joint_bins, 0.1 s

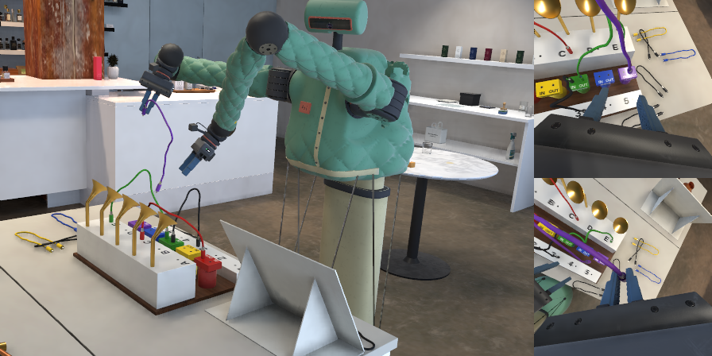R joints 96 74 -84 133 -106 84 -167, 643 -350 491, 47 -2 -88, 64 -68 36, 12. L joints 113 -1 -123 124 -134 62 -60, 561 -220 293, 58 -27 -77, -42 -91 0, 50. Torso joints 792. Base. Camera 1687 1411 780, -66 -71 -25, -74 67 6

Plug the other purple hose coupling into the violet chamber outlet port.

128 128 128 128 128 128 128 0 128 128 128 128 128 128 128 117 128 128 128 128
